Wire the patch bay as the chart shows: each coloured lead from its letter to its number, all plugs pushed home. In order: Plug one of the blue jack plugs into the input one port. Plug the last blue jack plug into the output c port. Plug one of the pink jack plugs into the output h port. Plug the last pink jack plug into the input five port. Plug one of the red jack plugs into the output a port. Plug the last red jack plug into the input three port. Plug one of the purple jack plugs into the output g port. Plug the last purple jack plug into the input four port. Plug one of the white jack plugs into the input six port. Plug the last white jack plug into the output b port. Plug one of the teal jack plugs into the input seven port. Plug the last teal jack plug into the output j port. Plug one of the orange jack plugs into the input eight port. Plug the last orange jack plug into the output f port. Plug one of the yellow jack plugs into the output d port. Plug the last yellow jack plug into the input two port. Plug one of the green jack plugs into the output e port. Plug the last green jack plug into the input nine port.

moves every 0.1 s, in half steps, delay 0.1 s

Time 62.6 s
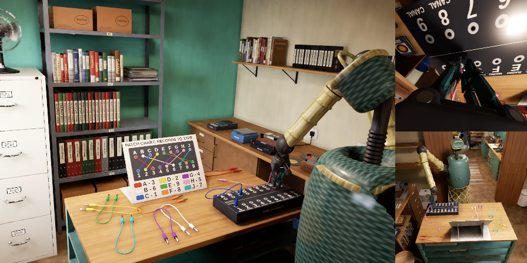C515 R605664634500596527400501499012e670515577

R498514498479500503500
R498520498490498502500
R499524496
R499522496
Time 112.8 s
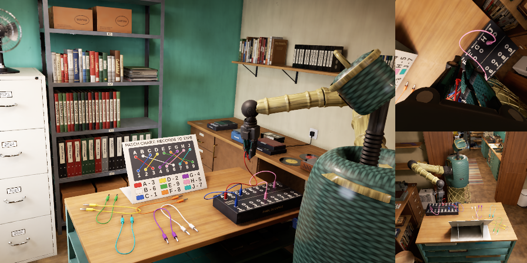C515 R569628631504600506576501435012e687552607

R509516414462526537500
R510522412464526539500
R508530410468524537500
R506548412474522534500
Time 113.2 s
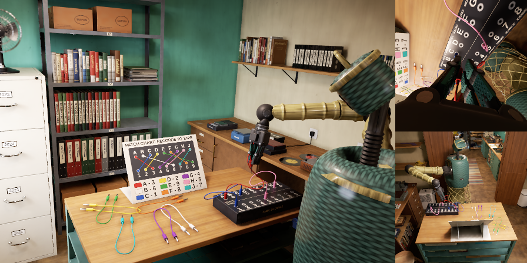C515 R572632612475595482561501421012e708573607

R504566420479518529500
R503576444485512518500
R501580468491506509500
R499570484
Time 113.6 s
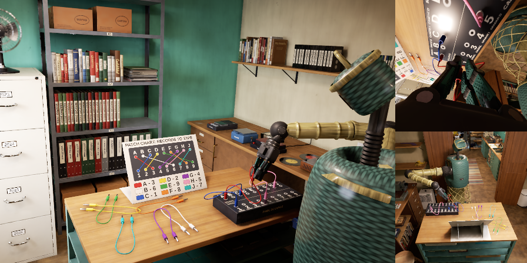C515 R573646598456586473552500415012e718590605

R500554490500502502500
R501536496
R500522498
hold
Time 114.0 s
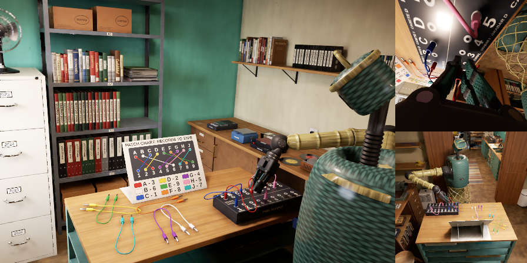C515 R573657597455585473551500414012e718592605

R500502498500500500500
hold
hold
hold
